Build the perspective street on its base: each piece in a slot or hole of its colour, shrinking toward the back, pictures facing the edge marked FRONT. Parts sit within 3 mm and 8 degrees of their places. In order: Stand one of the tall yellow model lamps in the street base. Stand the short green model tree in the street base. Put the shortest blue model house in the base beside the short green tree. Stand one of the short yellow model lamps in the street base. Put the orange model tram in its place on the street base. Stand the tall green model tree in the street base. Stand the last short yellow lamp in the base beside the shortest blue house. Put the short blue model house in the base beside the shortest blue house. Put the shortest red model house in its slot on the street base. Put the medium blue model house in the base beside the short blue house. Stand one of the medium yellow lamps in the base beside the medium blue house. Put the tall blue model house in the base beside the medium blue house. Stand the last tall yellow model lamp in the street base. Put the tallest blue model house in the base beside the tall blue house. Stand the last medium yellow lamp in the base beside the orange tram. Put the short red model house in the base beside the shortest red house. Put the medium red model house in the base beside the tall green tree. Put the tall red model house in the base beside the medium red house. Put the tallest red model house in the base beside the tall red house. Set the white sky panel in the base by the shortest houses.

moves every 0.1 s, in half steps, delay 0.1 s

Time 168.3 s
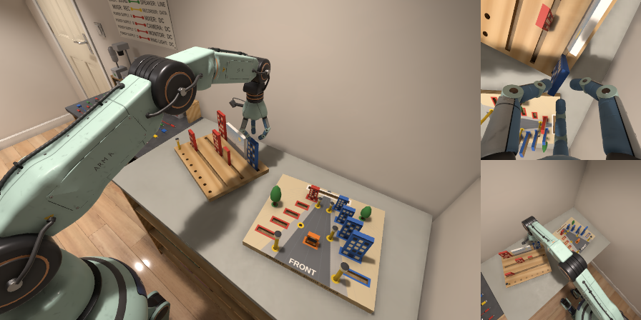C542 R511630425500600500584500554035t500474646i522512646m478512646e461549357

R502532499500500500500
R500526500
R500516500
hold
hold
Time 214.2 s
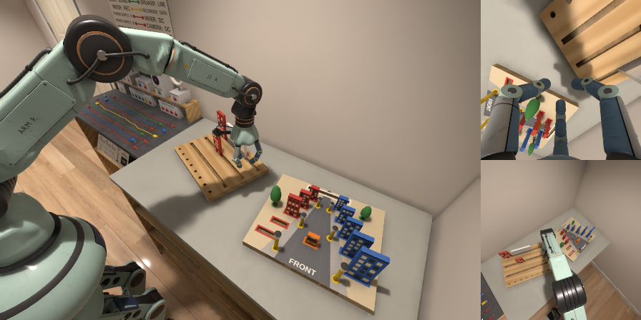C542 R500635394497600494551506586038t500473646i524514646m476513646e435532360

hold
hold
R500500500
R495490509500502500500
R487482526500506500500
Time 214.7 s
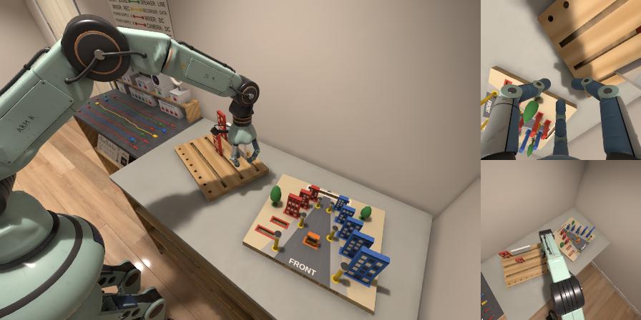C542 R499635395497600495551506586038t500473646i524514646m476513646e433532361

R475482551502512499500
R464484573503518497500
R456488585503522497500
R455492588502522499500
R455496591502522499500
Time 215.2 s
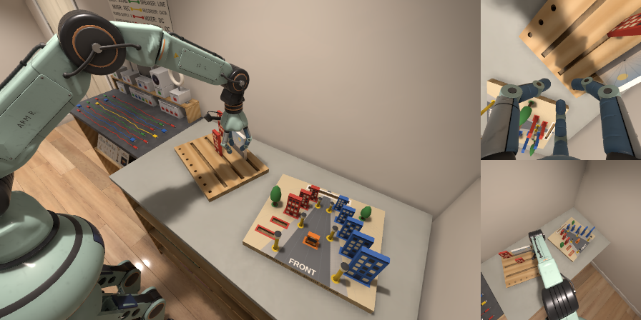C542 R491630410498600497562504578038t500473646i524514646m476513646e428531367

R455500591503522497500
R455502588503522497500
R454504589503522497500
R456510585503520497500
R460516581503520497500
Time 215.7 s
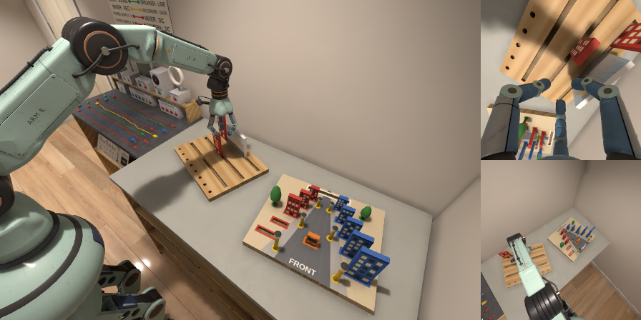C542 R479630435499600498577502563038t500473646i524514646m476513646e422536378

R473522555503514500500
R484524531503508500500
R494516512
R498508504
R500504500
